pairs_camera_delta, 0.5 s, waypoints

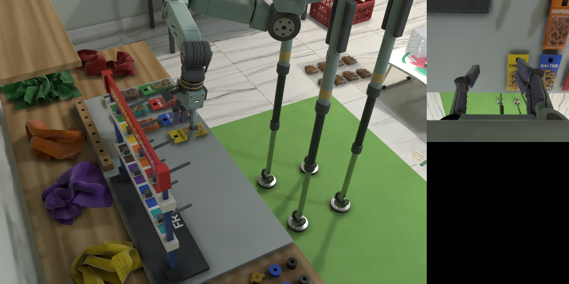R -83 -43 1337, -15 77 62, -45 -61 66, 72. Base. Camera 1742, 0 -73 -68

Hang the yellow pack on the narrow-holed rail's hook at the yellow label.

position x=-1 y=-24 z=+61 rotation rx=+11.6 ry=+15.5 rz=-16.4 | base forward=+0 left=+0 turn_left=+0.0
